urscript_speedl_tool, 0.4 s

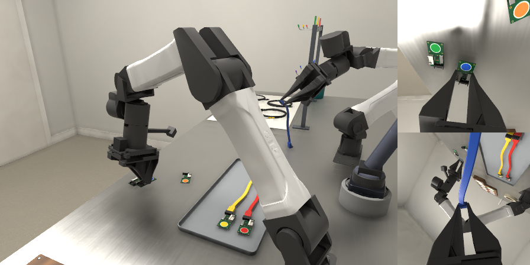R 245 197 778, -85 34 -40, 52 66 -55, 13. L -143 358 628, -15 98 -15, 72 0 -69, 24. Camera 1193, -1 35 94, 100 2 0

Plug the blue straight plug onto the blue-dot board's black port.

speedl(in_tool([0.000, 0.000, 0.000, 0.00, 0.00, 0.00]), a=5) # right
rq_move(245) # right
speedl(in_tool([-0.151, 0.038, 0.037, 0.24, -0.06, 0.94]), a=5) # left
rq_move(207) # left
